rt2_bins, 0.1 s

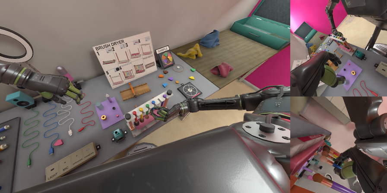R 306 -127 130, 63 78 -2, -77 63 4, 8, tips 15 35 124, 24 58 126, 6 59 125, -10 42 56, -22 42 51. L 369 221 282, 0 -1 -100, 11 99 -1, 42, tips 15 -18 124, 24 -75 125, 6 -76 126, -10 -40 66, -22 -39 59. Base. Head -16 56. Camera 90 -19 625, 53 -15 -83, -27 -96 0

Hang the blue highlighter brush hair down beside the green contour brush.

0 128 128 128 128 129 128 255 128 125 129 128 130 129 128 128 128 128 128 128 128 128 128 128 128 128 128 128 128 144 128 128 128 128 128 128 128 128 128 128 128 128 128 128 128 128 128 128 128 128
